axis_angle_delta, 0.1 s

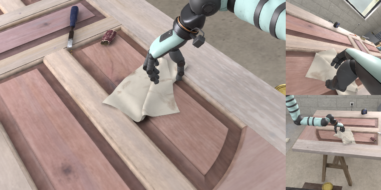R 371 158 872, -6 -4 -100, 62 78 -7, 44, tips 15 17 125, 23 76 125, 5 77 125, -13 77 122, -34 77 109. Base. Camera -337 616 1563, 66 -35 -66, -54 -84 -9

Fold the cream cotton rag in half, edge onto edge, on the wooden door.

position: -3.0 1.2 -0.7; rotation: 0.51 -0.53 0.68 5.9; gripper: 4.4; thumb: 0.0 0.0 0.0; index: 0.0 0.0 0.0; middle: 0.0 0.0 0.0; ring: 0.0 0.0 0.0; little: 0.0 0.0 0.0
